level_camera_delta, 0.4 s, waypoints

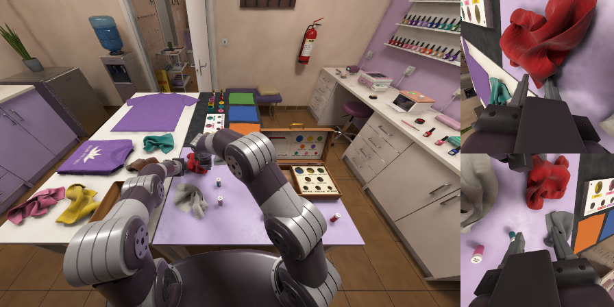R -112 573 510, -3 90 43, -7 -43 90, 57. L -273 696 585, 1 74 67, -1 67 -74, 35. Base. Camera 1526, 0 71 71, 100 0 0

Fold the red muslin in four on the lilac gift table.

R500500500 L500499509500500500498
